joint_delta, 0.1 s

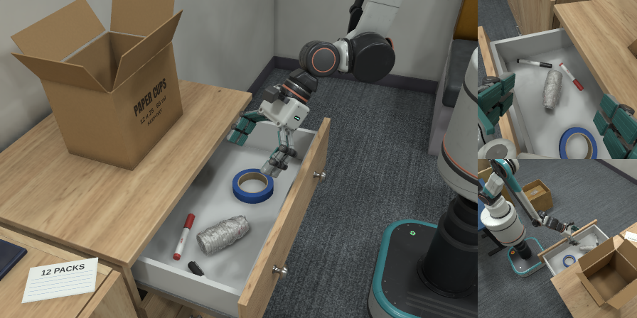R joints 60 48 163 23 51 -34, 435 -551 927, 57 -39 -72, -57 -82 0, 120. Torso joints 191. Camera 1092 -269 1538, -69 -32 -65, -39 92 -4

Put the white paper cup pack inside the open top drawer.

done
